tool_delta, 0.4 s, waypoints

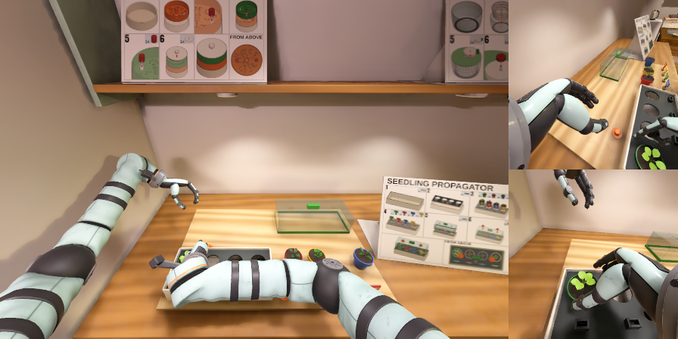R -199 498 315, -57 79 24, 39 1 92, 49, tips 12 -2 105, 12 82 106, 5 37 61. L -222 396 445, 45 76 -48, -64 -10 -76, 32, tips 12 -17 104, 18 -61 105, 4 -62 105. Base. Camera 596, 0 51 86, 100 0 0

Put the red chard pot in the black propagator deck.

R462534440508503490499t500499499i501498500m500500501 L501500500500500500501t500500500i500500500m500499500 B500500500
